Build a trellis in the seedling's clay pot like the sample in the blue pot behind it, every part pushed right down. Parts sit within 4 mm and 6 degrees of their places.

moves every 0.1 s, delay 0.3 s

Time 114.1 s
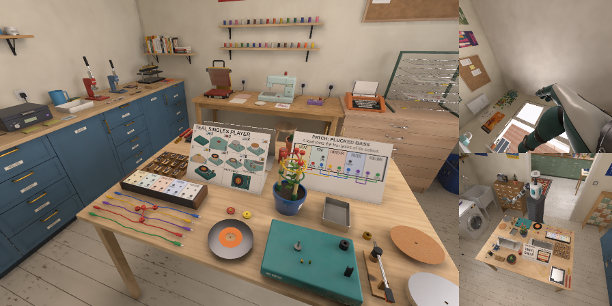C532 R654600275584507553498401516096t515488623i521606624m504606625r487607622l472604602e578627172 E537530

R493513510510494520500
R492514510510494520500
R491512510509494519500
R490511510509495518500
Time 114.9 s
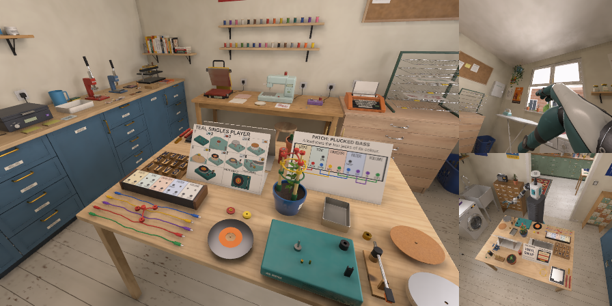C532 R648613283563531571551414492096t515488623i521606624m504606625r487607622l472604602e577629175 E537530

R489506509506496514500
R488505509506496513500
R489504508505496512500
R489504507505496511500
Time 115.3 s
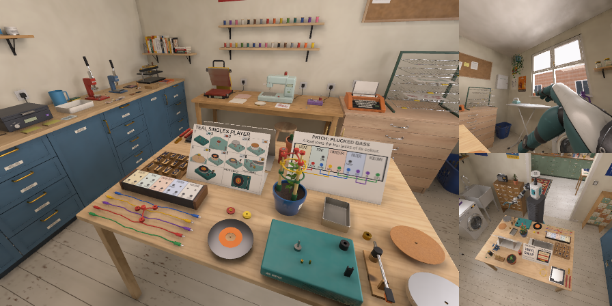C532 R643617287551536578569428488096t515488623i521606624m504606625r487607622l472604602e577630176 E537530

R490503506504496510500
R490502506504497509500
R491501506503497508500
R492501505503498507500
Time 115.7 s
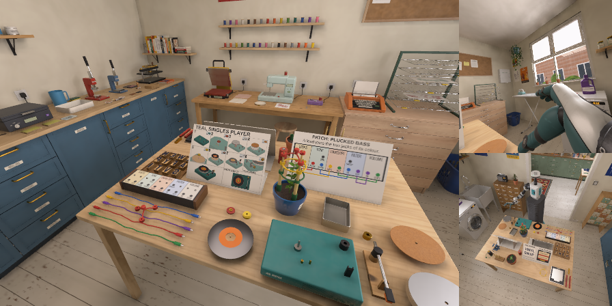C532 R639619290541538583580441487096t515488623i521606624m504606625r487607622l472604602e577630177 E537530

R493501504502498506500
R494500504502498505500
R495499503502498504500
R496499502502499503500
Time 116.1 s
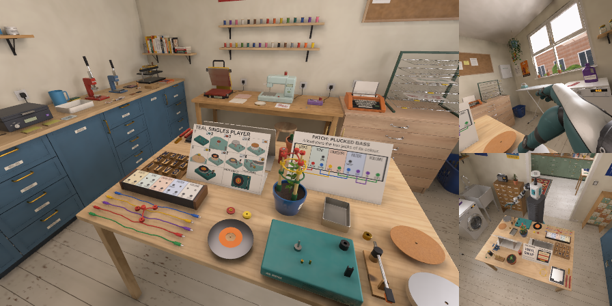C532 R636620291535538586586450488096t515488623i521606624m504606625r487607622l472604602e576631177 E537530

R497499502501499502500
hold
R499499501
hold
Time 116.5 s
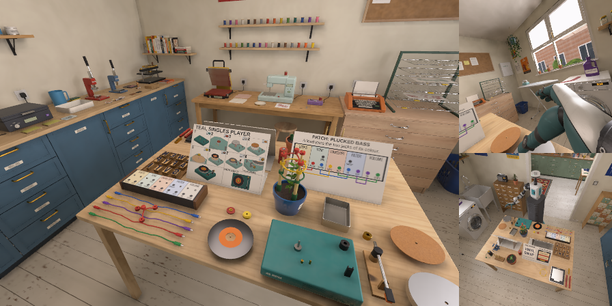C532 R634620292531537587588454488096t515488623i521606624m504606625r487607622l472604602e576631177 E537530

hold
hold
hold
R498498501
R498497501
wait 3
